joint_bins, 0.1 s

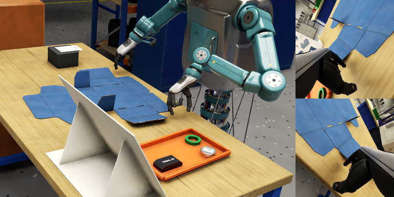R joints 24 44 -36 136 15 -100 41, 403 -252 34, -8 -25 -97, 99 5 -10, 36, tips 16 12 124, 15 82 126, 6 44 74. L joints 28 51 -37 132 22 -92 40, 421 269 34, -7 25 -97, -99 12 10, 35, tips 15 -12 124, 15 -82 125, 6 -44 74. Torso joints 268. Base. Camera 1393 1544 765, -49 -77 -40, -86 50 9

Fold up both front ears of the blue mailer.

131 120 121 126 122 123 129 96 128 128 128 128 128 128 128 128 128 130 121 123 128 123 122 129 95 128 128 128 128 128 128 128 128 128 128 128 128 128
